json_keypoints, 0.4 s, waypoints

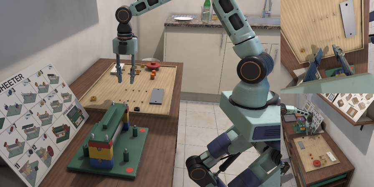R 518 -199 132, 1 0 -100, -96 29 0, 44. Base. Camera 550 827 548, -8 -90 -44, -100 10 -1
{"arm": {"points": [517.3, -198.8, 251.7, 548.3, -207.9, 131.8, 487.5, -189.4, 131.5]}, "base": [0.0, 0.0, 0.000]}

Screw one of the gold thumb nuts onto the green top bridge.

{"arm": {"points": [485.6, -358.8, 218.8, 516.7, -368.5, 99.0, 456.0, -350.0, 98.6]}, "base": [-0.2, 0.1, 0.000]}
